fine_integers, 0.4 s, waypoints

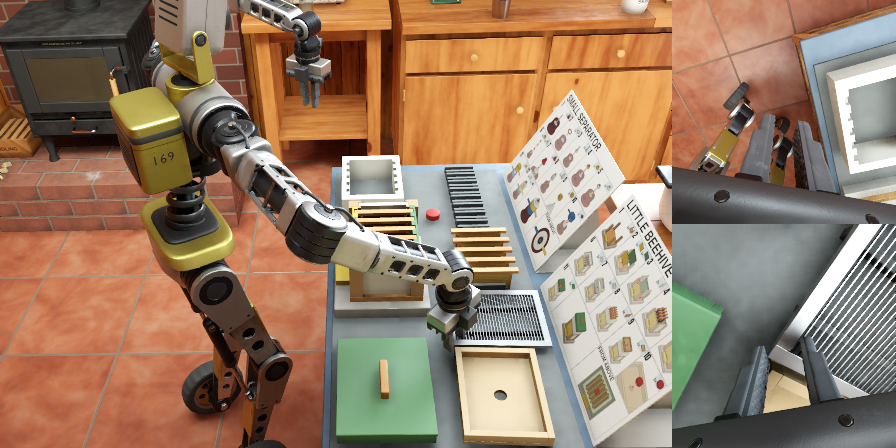R 325 -583 853, 13 3 -99, 96 24 14, 29. L 401 159 1053, 0 0 -100, 50 -86 0, 18. Base. Camera -315 -1277 1877, 38 69 -61, 87 -50 -4
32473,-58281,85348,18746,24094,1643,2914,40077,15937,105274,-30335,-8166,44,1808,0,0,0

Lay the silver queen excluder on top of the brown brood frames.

32441,-54206,97276,20600,22385,1594,0,40051,15970,105325,-30335,-8172,36,1808,-4,-3,-4
